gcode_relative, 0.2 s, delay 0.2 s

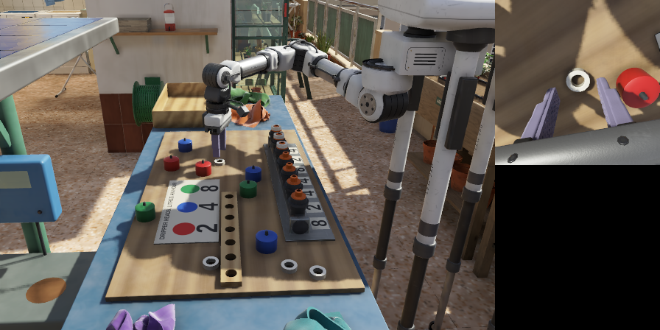R 698 -31 60, 0 0 -100, 23 97 0, 46. Base. Camera 576 1125 548, 3 -91 -42, -100 -3 0

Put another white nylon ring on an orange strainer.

G91 G1 X1.0 Y0.5 Z-15.7
